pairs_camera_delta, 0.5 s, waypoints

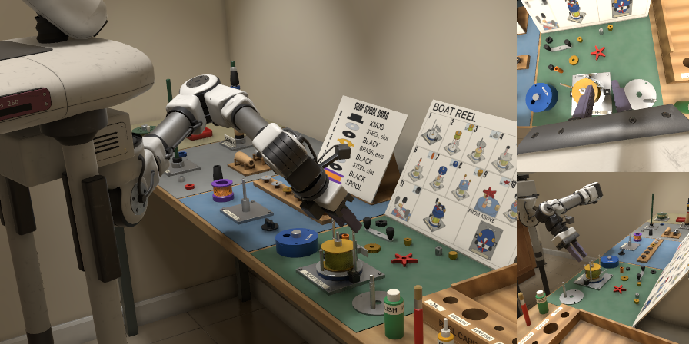R 175 98 1590, 57 58 58, 57 22 -79, 32. Camera 744, -8 -95 -31

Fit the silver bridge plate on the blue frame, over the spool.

position x=+31 y=+58 z=-83 rotation rx=+0.7 ry=+18.3 rz=+6.5
